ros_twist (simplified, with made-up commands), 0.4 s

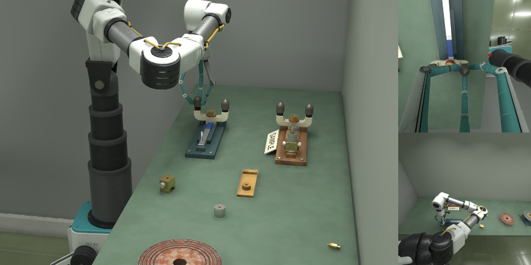R 346 -146 100, -1 1 -100, -79 61 1, 28, tips 0 -21 199, 17 10 199, -18 10 199. Base. Camera 481 -2004 795, -6 91 -40, 100 7 -1

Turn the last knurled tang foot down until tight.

twist: {linear: {x: 0.000, y: -0.001, z: 0.000}, angular: {x: 0.00, y: 0.00, z: 2.10}}
gripper: {position: 0.031}
thumb: {thumb_x: 0.000, thumb_y: -0.003, thumb_z: 0.000}
index: {index_x: 0.005, index_y: 0.002, index_z: 0.000}
middle: {middle_x: -0.002, middle_y: 0.002, middle_z: 0.000}
cmd_vel: {linear: {x: 0.000, y: 0.000}, angular: {z: 0.000}}
